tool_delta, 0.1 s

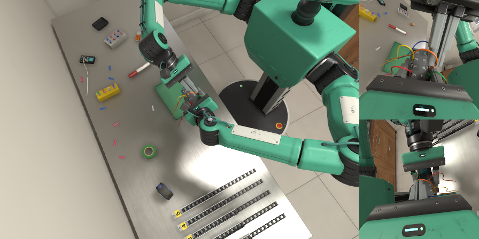R 21 711 394, 61 69 -40, -78 43 -45, 2. L 20 768 405, -25 46 85, 78 -43 46, 50. Base. Camera 988, -4 93 37, 100 4 0

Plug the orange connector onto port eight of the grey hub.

R500500500500500500498 L500500500500500500490
